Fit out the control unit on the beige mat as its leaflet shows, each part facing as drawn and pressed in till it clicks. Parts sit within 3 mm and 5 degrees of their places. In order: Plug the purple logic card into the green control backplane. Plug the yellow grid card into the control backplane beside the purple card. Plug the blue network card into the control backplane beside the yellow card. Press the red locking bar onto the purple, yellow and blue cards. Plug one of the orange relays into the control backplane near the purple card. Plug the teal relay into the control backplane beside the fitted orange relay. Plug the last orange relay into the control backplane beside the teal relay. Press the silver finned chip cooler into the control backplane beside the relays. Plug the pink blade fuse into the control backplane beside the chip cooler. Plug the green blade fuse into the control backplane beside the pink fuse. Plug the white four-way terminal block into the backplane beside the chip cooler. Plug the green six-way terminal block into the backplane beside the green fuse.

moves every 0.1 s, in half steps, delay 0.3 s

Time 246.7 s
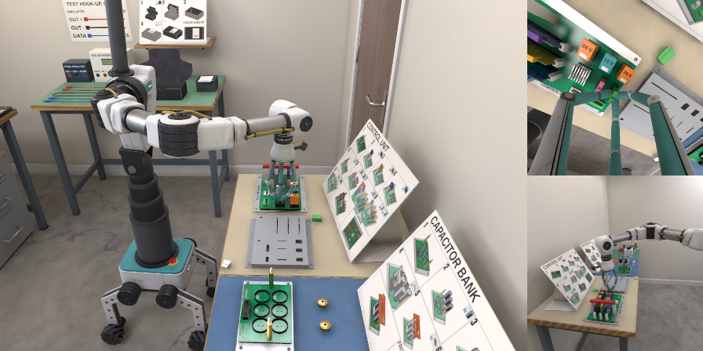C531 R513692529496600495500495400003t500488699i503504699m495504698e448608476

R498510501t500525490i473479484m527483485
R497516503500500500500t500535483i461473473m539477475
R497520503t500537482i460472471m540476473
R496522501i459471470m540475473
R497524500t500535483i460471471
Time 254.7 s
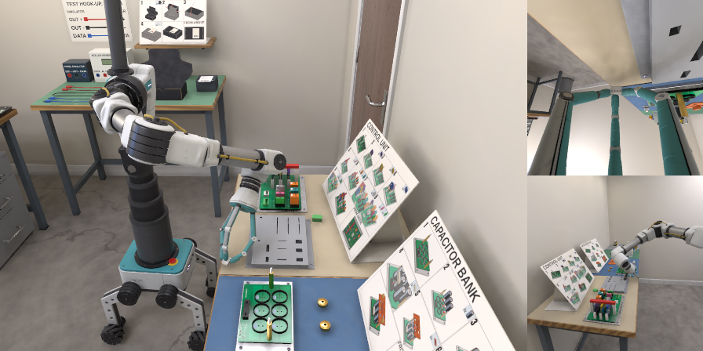C531 R473695461470565430565461435009t500485699i515510699m500500697e433606464

R523484500522528438500i487487494m508496496
R528486500525530439500
R534488501529532441500
R537492498530532442500
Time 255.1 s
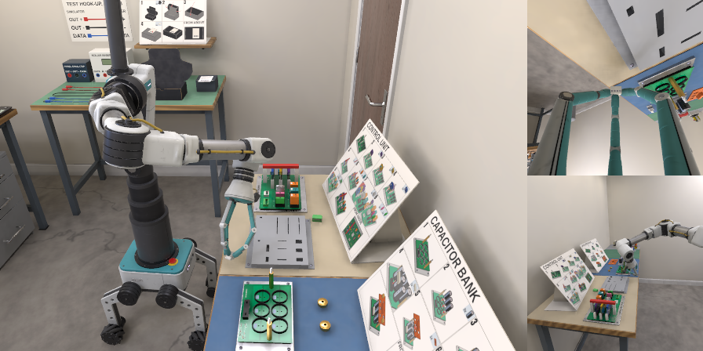C531 R476692461485580442539451422009t500485699i515510699m500500697e417605456

R540496499532534444500
R538498500534534447500
R540500501537536447500i487486494m508497497
R538502500539536450500
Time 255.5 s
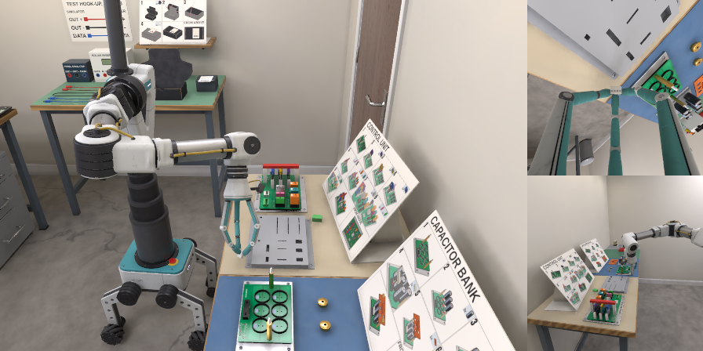C531 R483692462503589455510455411009t500485699i515510699m500500697e406607452

R536506500541536452500
R530508499543534455500i487486494
R524512498544534456500
R517512496546532458500
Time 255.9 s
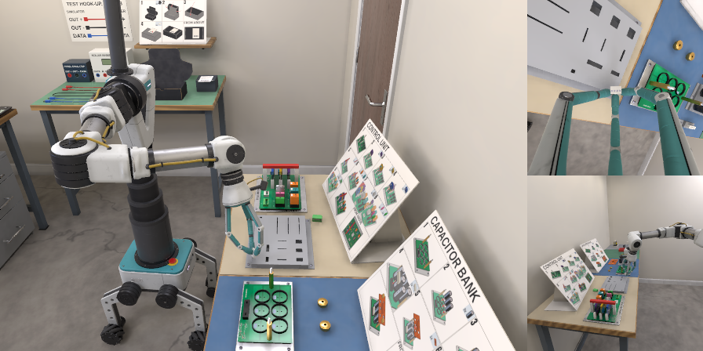C531 R491692463523593473480477405009t500485699i515510699m500500697e394611449

R509512498541528464500
R503508497536522471500
R500504500522514482500
R498500501511508491500
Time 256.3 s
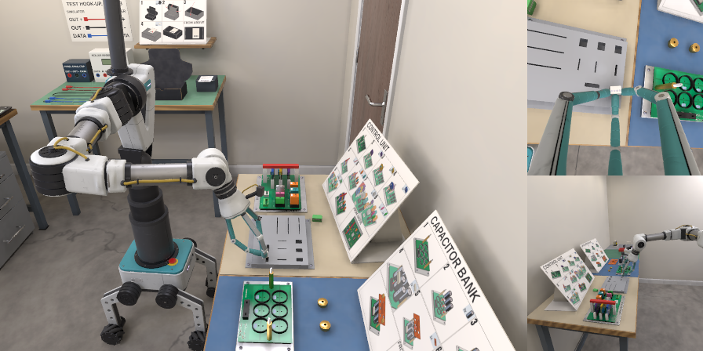C531 R497695463543590490459510409010t500485699i516509699m500500697e382616448

Ri486486493m507498497
R498498504502500499500
hold
hold
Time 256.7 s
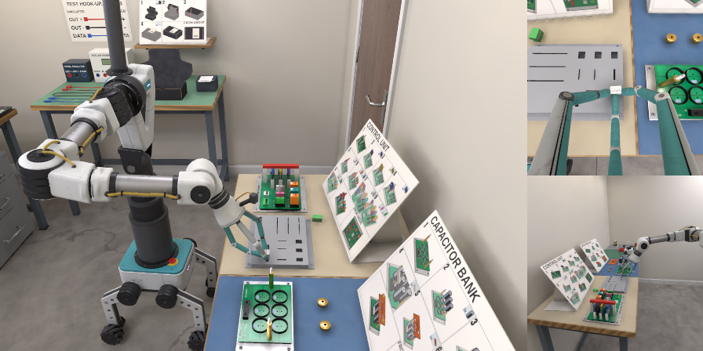C531 R498695463551586497453525415010t500485699i516509699m500500697e374618449

hold
Rm506498498
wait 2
R501498504499504508500
R503498507500506516500
R506500508501506517500
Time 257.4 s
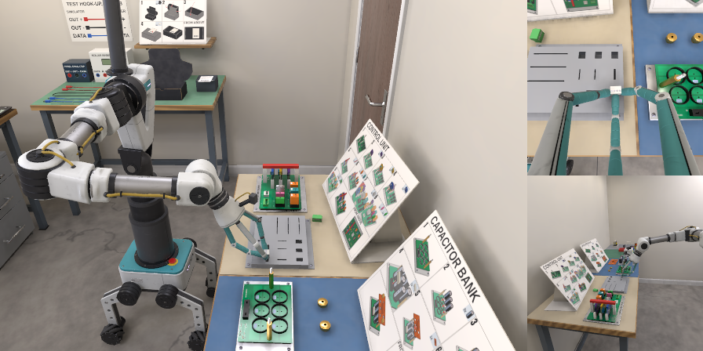C531 R498696463552586498453526415010t500485699i516509699m500501697e374618449

R505502506501506514500
R500504503
R498506504
R497506503
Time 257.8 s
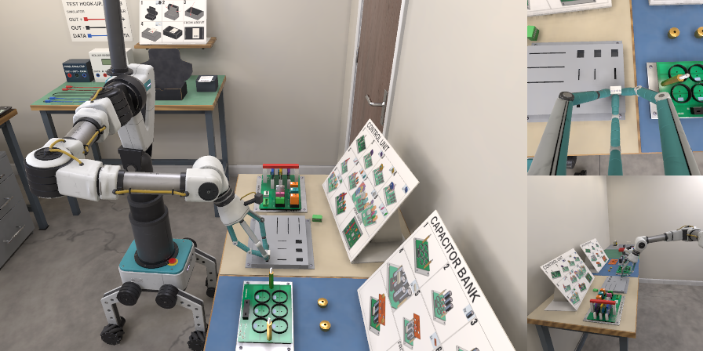C531 R498696464545589497449523417010t500485699i516509699m500501697e379617448

Rt501512496i484485493
Rt501514495i482483491m508496496
Rt501515495i480482491m510495496
Rt501516494i480482490m511494495
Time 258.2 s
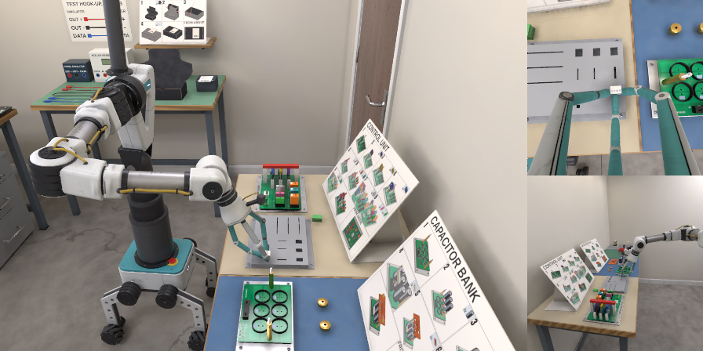C531 R498697464543590496448522418010t500485699i516509699m501500697e381616448

hold
R498498501t501516495
R500490503t501513496i483485492m506497497
R497482503t501511497i485486493m504499499
Rm503499499
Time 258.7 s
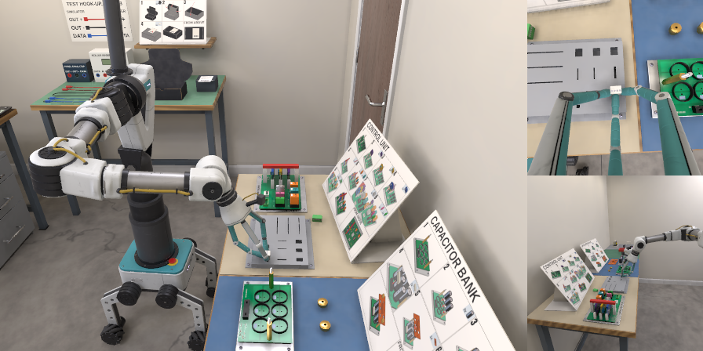C531 R498698464543590496448522418010t500485698i516509699m501500697e381616448

Ri484485493
Rt501512496
hold
hold
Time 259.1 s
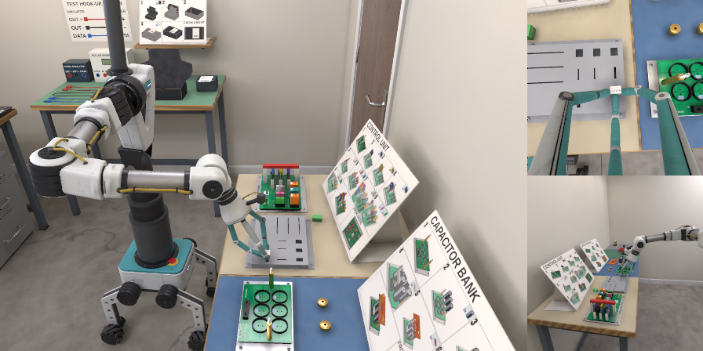C531 R498696464543590496447522418010t500485699i516509699m500500698e381616448

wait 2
R500498503500502503500
R503498503502502506500
R501500504
R501502504501500504500t501512496i483486492
R495502504
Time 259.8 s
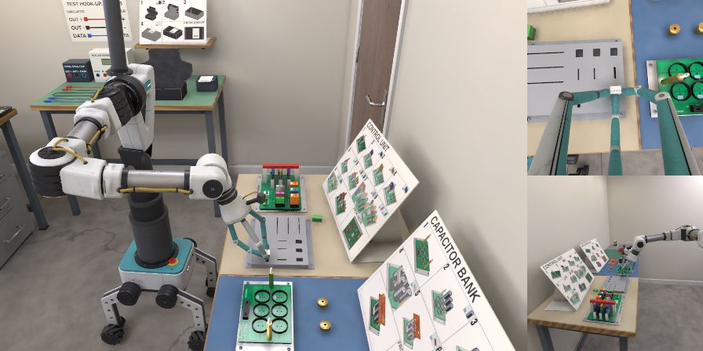C531 R498696464542591496447521418010t500485699i516509699m500500698e382616448

R496502501
R497502500
hold
R500500500t501513496i483485492m505498498
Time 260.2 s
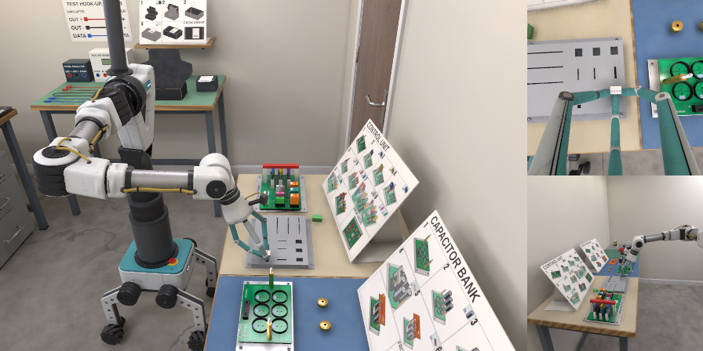C531 R498697464540592497446521418009t500485699i515510699m500500698e383616448

R500500503t501514495i482483491m507497497
R500502503t501516494i480482490m509496496
R498504501t501517494m510495496
Rt501516495i481483491
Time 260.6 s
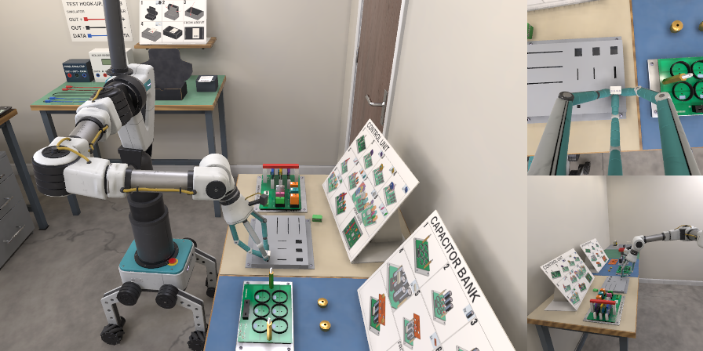C531 R498697464540592497446521418009t500485699i515509698m500500698e383616448

Rt501516495
hold
hold
R498494501
R498488504
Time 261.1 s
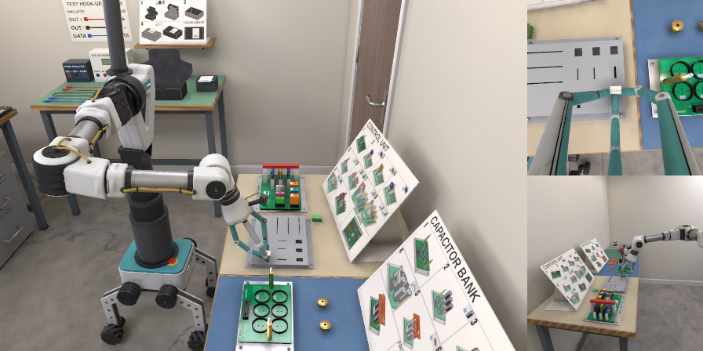C531 R498697464540592497446521418009t500485699i515509698m500500697e383616448

R498486504
R498488504t501511497i487486494m503499499
Rt501511497
Rt501512496i485485493
Rt501512496i484485493
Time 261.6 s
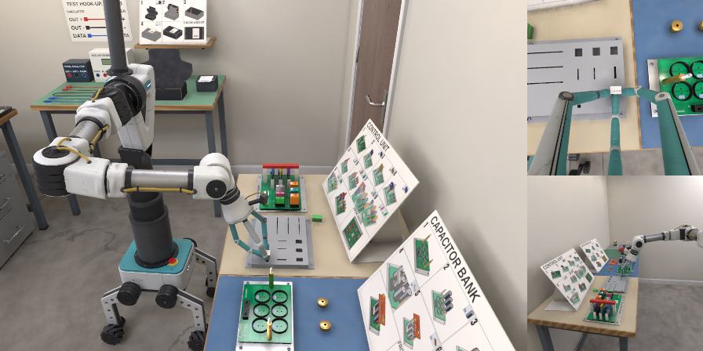C531 R498696464540592497446520418009t500485699i515509699m501500697e383616448

hold
hold
R500498500498496501500
R500500500498494504500
hold
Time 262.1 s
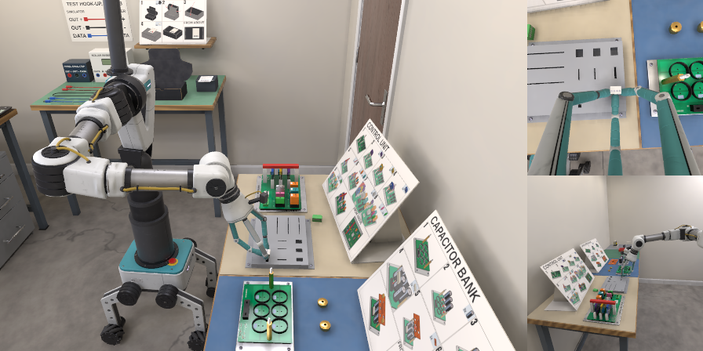C531 R498696464540592497446521418009t500485699i515509699m500500698e383616448

R500502503
R497502503
R495502504
R496500501
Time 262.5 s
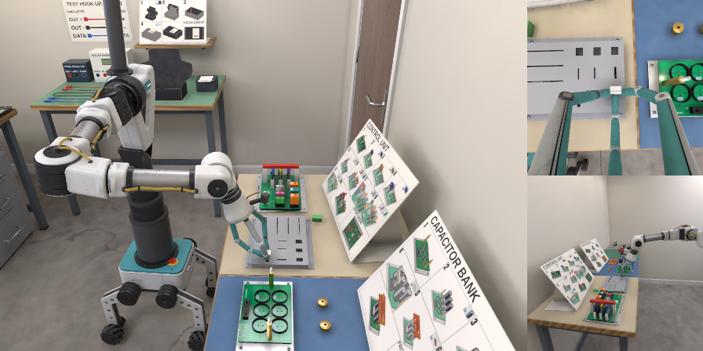C531 R499696464538592497448519417009t500485699i515509699m500500698e384616449

R497500500
R500500497
R503500500
hold
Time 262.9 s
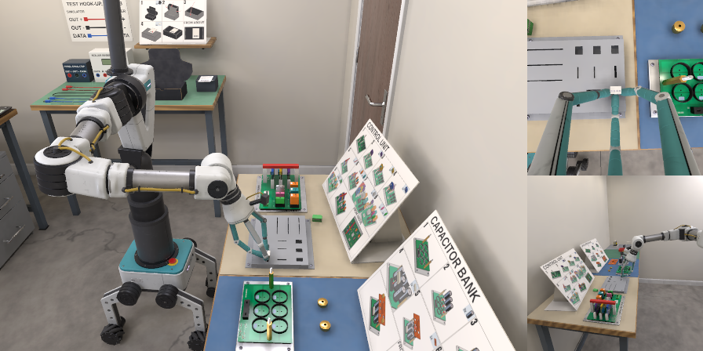C531 R498697464538592497448519417009t500485699i515509699m500500698e384616449

R499498506t501514495i483484492m505498498
R498500504t501516495i481482491m508497497
R498502504t501517494i480481490m510495496
Rt501517494i481482491
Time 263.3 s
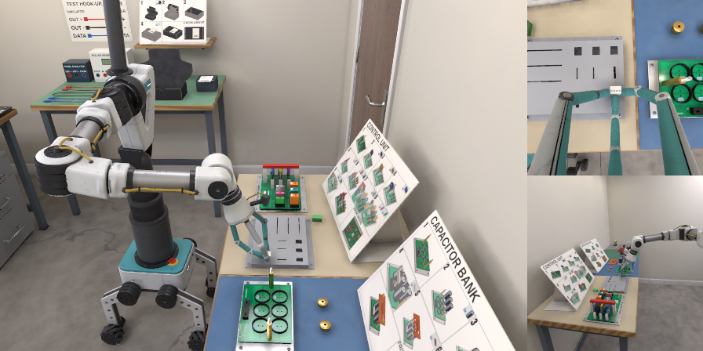C531 R499697463538592497448519417009t500485699i515509699m500500698e384616449

Rt501516495
Rt501516495
hold
hold
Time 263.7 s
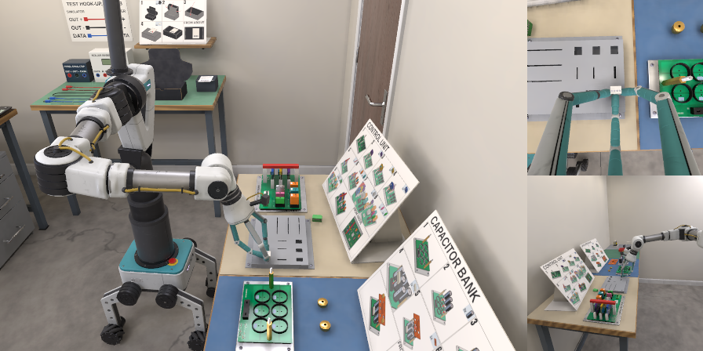C531 R499697463538592497448519417009t500485699i515509699m501500697e384616449

R498494504
R500488503
R500486503
R500488503499500498500t501511496i487486494m502499499
Rt501511496
Rt501512496i485485493
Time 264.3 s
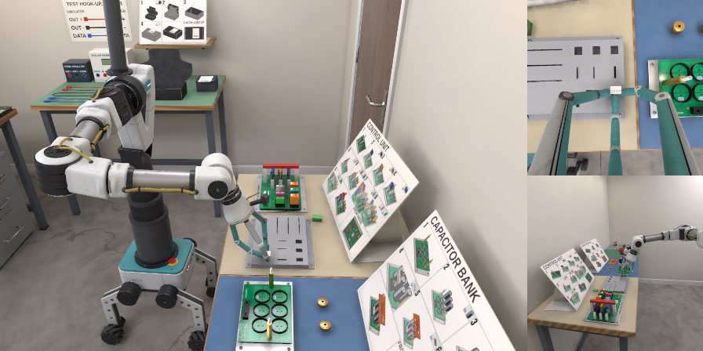C531 R498697464538592497448519417009t500485699i515509699m501500698e384616448

Rt501512496
hold
hold
R497500503
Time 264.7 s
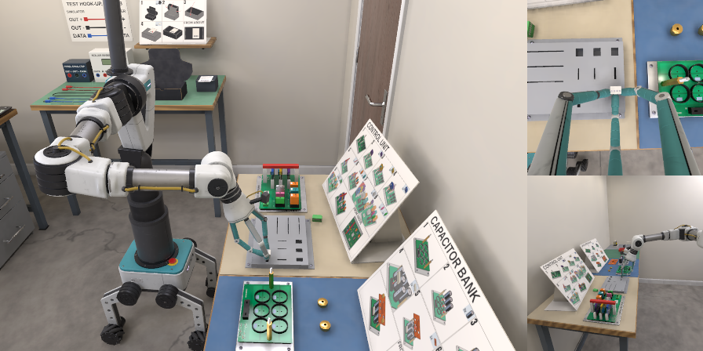C531 R499696464539592497448519417009t500485699i515509699m500500698e384616449

R497502503500500503500
R497504505
R498502507
R497502505
R494500502
R494500499
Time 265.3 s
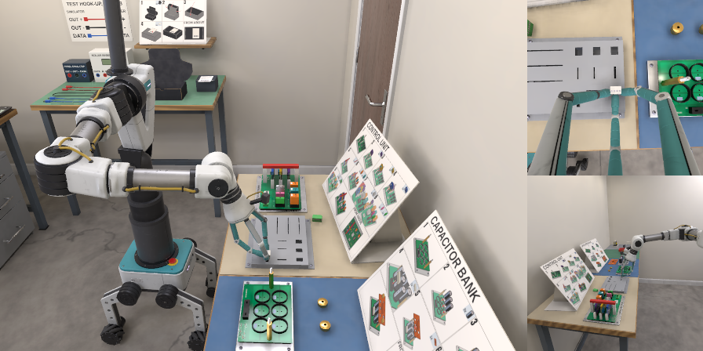C531 R498696464538593497448518417009t500485699i515509699m500500698e385615449

R496500498
R499500496
R502500496
R503500500t501514496i483483492m505498498
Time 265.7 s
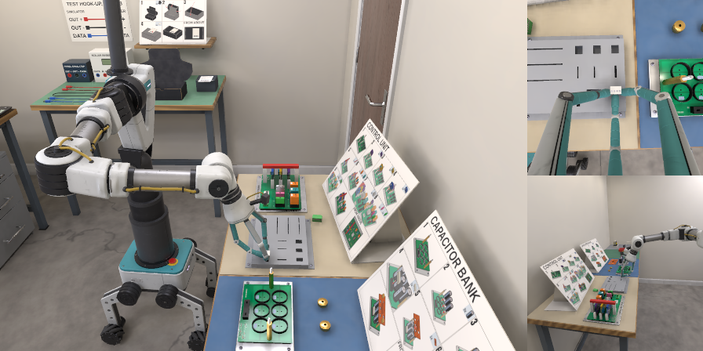C531 R498697464538593497448518417009t500485699i515509699m500500698e384616449

R504498505t501516495i481482491m508497497
R501498507t501517494i480481490m510496496
R498500507t501516494i481482491
R497500505t501511496i487486494m502499499
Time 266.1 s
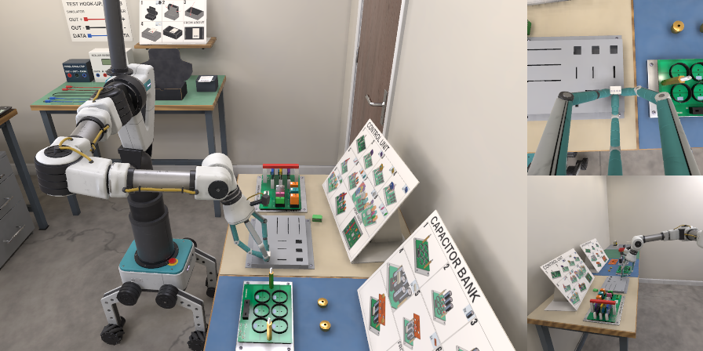C531 R498697463538593497448518417009t500485699i515509699m500500697e385616449

R495500504t501511497
R496500501t501512496i486485493
Rt501512496i484485492
hold
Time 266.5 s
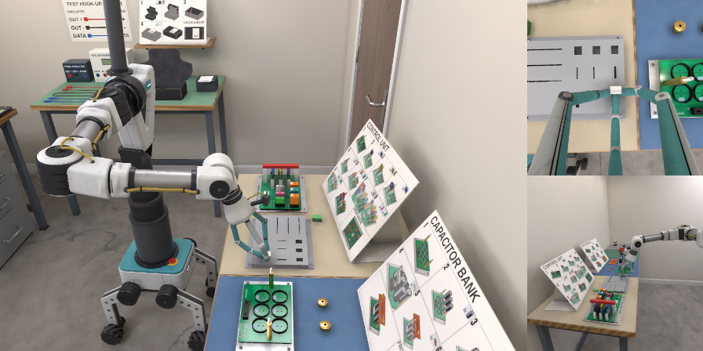C531 R499697464538593497448518417009t500485699i515509699m500500697e385616449

hold
Rt501510497i488488495
R497498503t500503499i496496499m501500500
Rt500499500i501500500m499500500
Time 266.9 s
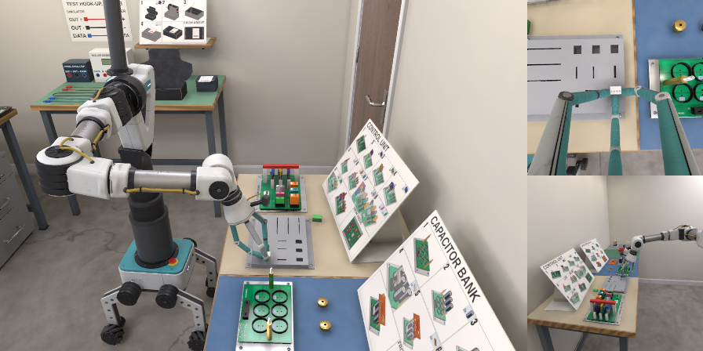C531 R498698464538593497448518417009t500485699i515509698m500500697e385616449

Rt500499500i501500500m499501500
Rt500498500i501501500m498501500
R500498503t500498500i501501500m497502500
Rt500494500i505503500m493504501
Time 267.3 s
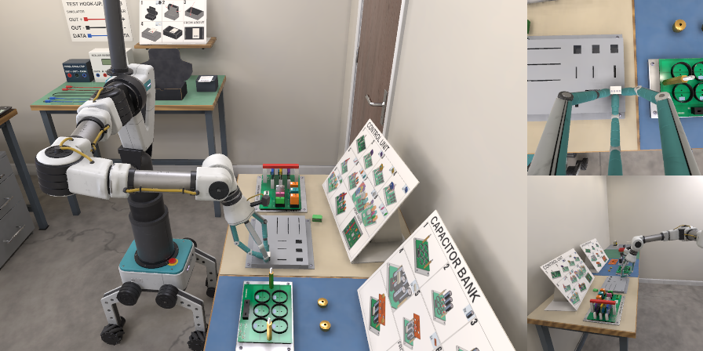C531 R498698463537593497448518417011t500484699i516510699m500500698e385616449

Rt500492500i508504500m484509501
Ri505503500m483509501
Rt500498500i501500500m485508501
R497498503501502502500t500499500i501500500m485508502
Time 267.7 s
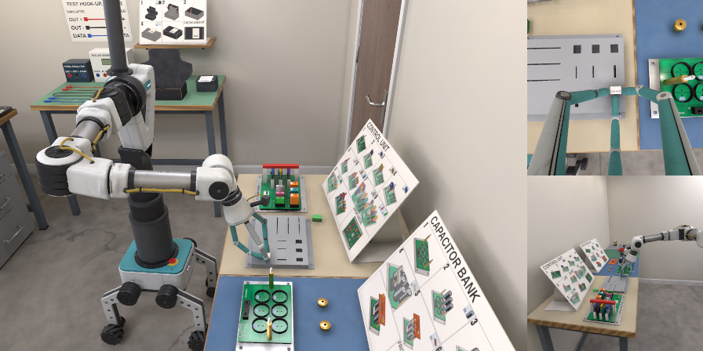C531 R498698463537593497448518417019t500480699i519512699m496503698e385616449

R498494501505514506500t500498500i500499500m485509503
R500488503510528510500m484509503
R501482502515544516500m485509503
R504480502519554521500m488507503
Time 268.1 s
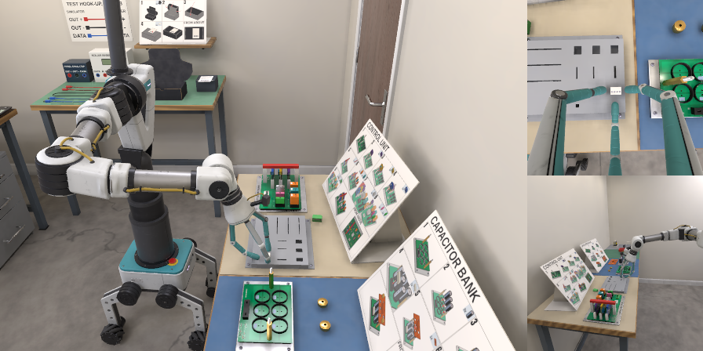C531 R499697464538593497448518417035t500474699i524514699m484509697e385616449

R506480501519560523500
R507482502518564522500m501498501
R506488501514564524500m507495499
R506494501512566524500m508495499
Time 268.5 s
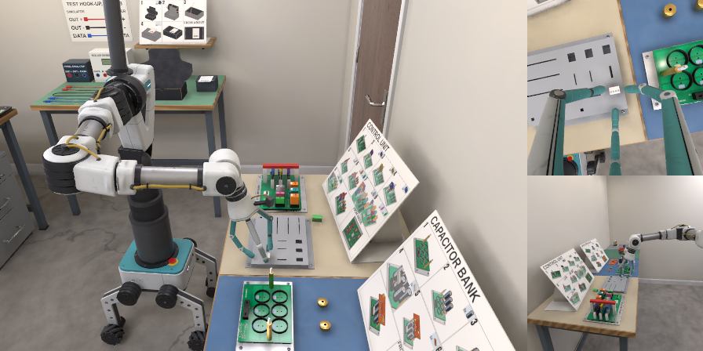C531 R498695463529596497430520432049t500472699i524513699m469519700e390614449

R506500501509564524500m506497499
R507504502508562522500e558492515
R504508502505554519500
R504510502503546516500
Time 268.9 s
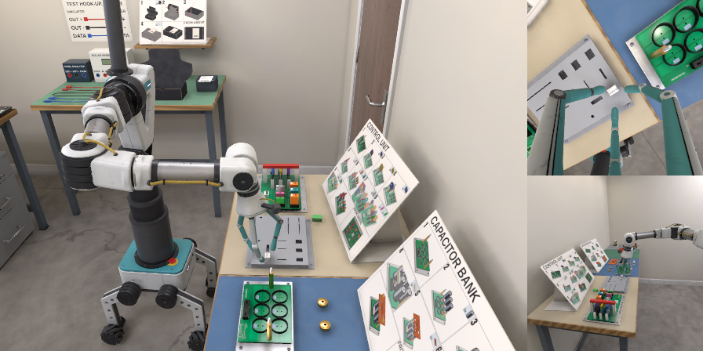C531 R499694463515599499407513465045t500472699i524513699m473515700e400613450

R501508502502528512500
R500504503t500502500i498499500m503499500
Rt500504500i496498500m504498500
R497500503i496498500m504497500
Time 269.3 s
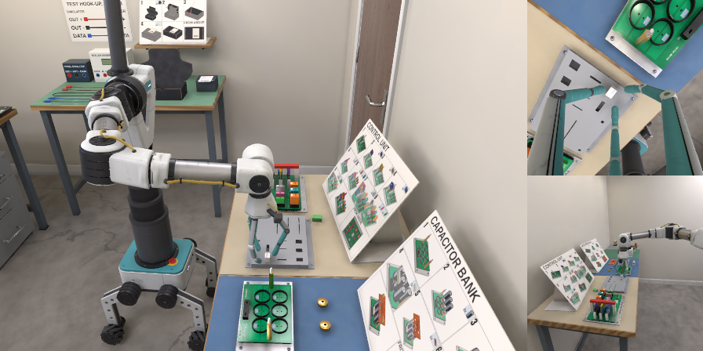C531 R499696463501600500400501501043t500472699i524513699m476514700e410612453

Rt500504500i496498500m504497500
Rt500504500i496498500m504498500
Rt500504500i496498500m504498500
Rt500499500i496498500m504498500
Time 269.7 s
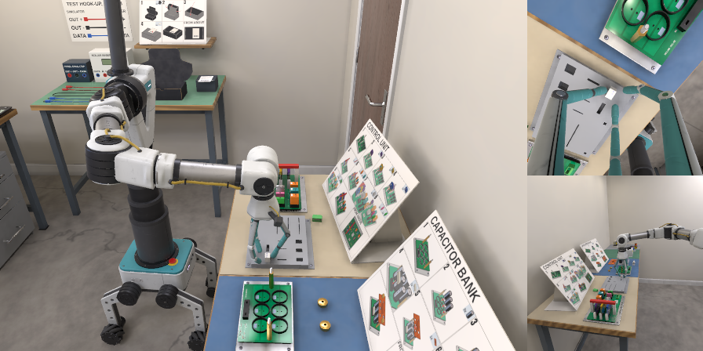C531 R499697463500600500400500504035t500476699i521512699m479512699e411612453

Ri496498500m504498500
Ri496498500m504498500
Ri496498500m504498500
Rt500499500i496498500m504497500
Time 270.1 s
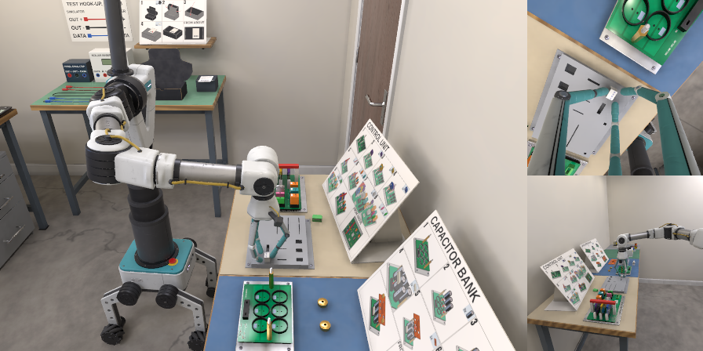C531 R499697463500600500400500503025t500478699i515509699m485509699e411612453

Ri496498500m504497500
Ri496498500m504498500
Ri496498500m504498500
Rt500499500i496498500m504498500
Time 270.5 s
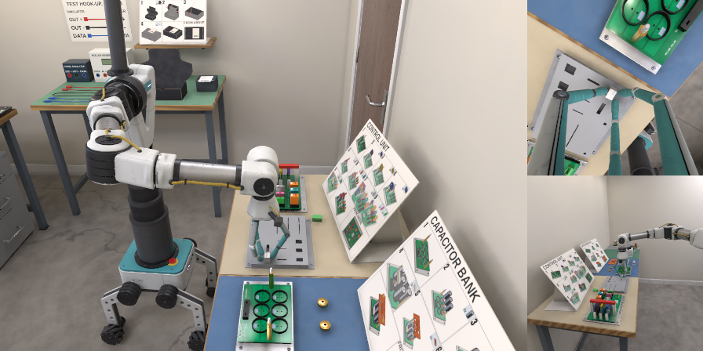C531 R499697463500600500400500503019t500476699i511506699m490506699e411612453

Ri496498500m504498500
Ri496497500m504498500
Rt500506499i493496497m508496497
Rt500501500i497499499m503499499
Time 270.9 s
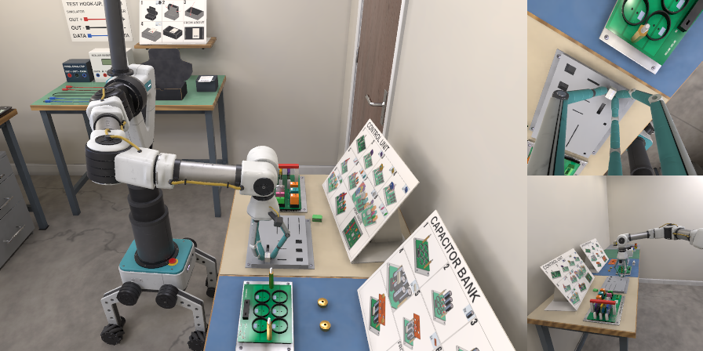C531 R499697463500600500400500503012t500475699i506504699m494503700e411612453

Rt500501500i496498498m505498498
Rt500507498i488494495m513494495
Rt500514496i480489491m520489491
Rt500515495i478488489m522488489
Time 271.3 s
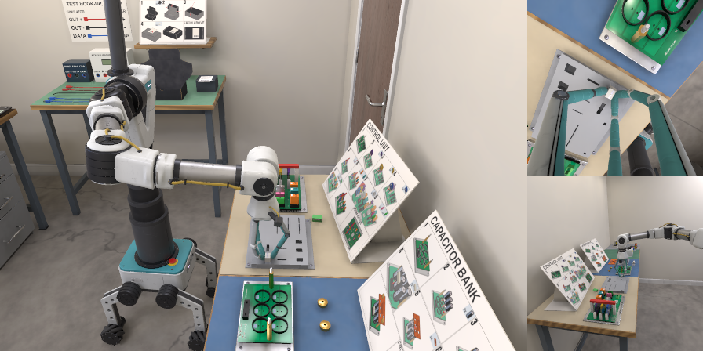C531 R499697463500600500400500503010t500476699i505502700m495502700e411612453

Rt500515496m522488489
hold
hold
R497472503
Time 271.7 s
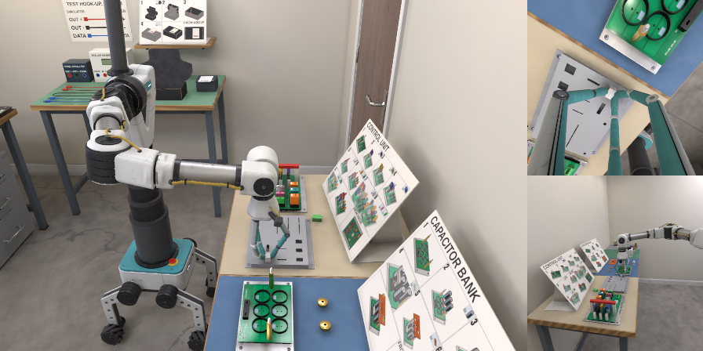C531 R499697463500600500400500503007t500478698i504501699m496501700e411612453

R497450503499498498500
R498446507499480498500
R499462511499460498500
R498478520500442500500
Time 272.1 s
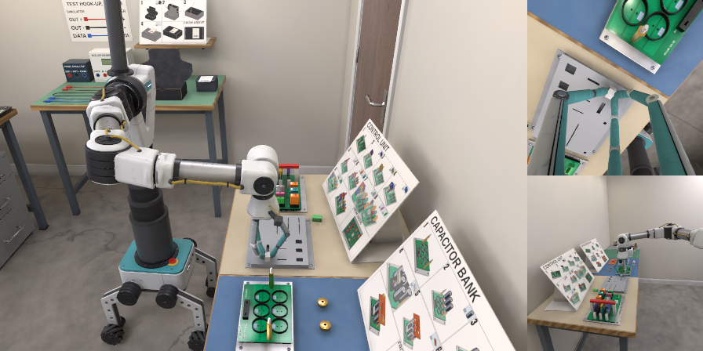C531 R499695463500600500400500503007t500478698i504501699m497501700e411612453

R500484528500434500500e504492502
R500486541500430500500
R500486551500428500500
R501488561500428500500
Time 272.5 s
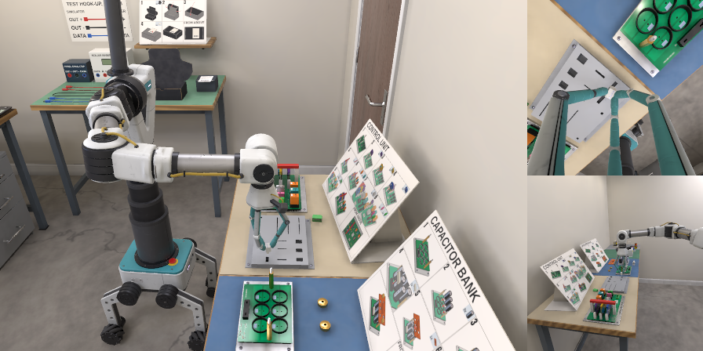C531 R499689466500600500403500475007t500478698i504501699m497501700e410610453

R503490570500428500500
R502490578499428498500
R501492584499428498500
R502492588499428498500
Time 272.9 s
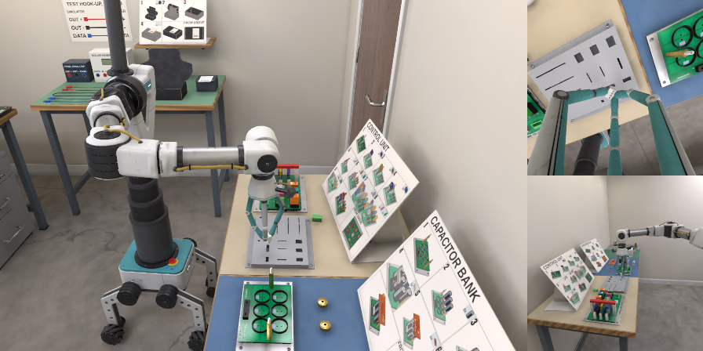C531 R500687473501600500419500441007t500478698i504501699m497501700e412609454

R501494594500428500500e535494515
R502494598500428500500e537490517
R503496603500428500500e542490520
R503498603500428500500
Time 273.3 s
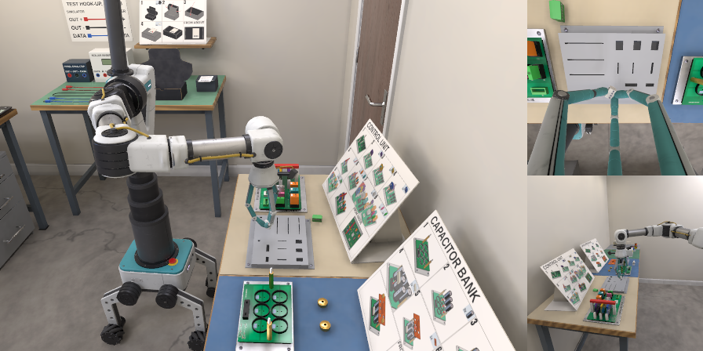C531 R500686487501600499451500413007t500478698i504501699m497501700e416608455

R503498603500428500500
R503500603500428500500
R502500601499428498500
R502502598499428498500
